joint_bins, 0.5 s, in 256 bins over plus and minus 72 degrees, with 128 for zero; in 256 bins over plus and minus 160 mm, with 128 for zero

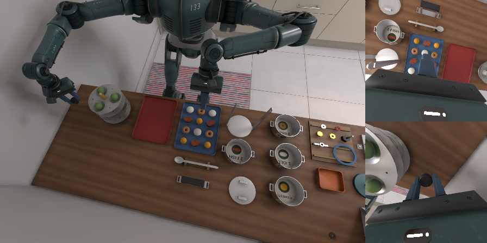R joints 106 53 -110 60 -78 88 -35, 551 -453 159, 2 1 -100, 65 -76 1, 31. L joints 115 44 -100 111 -99 79 68, 511 168 245, 50 0 -86, 0 -100 0, 0. Torso joints 343. Base. Camera 817 188 833, -35 -13 -93, -21 97 -6

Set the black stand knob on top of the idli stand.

138 129 135 150 129 139 108 57 128 128 128 128 128 128 128 1 128 128 128 128
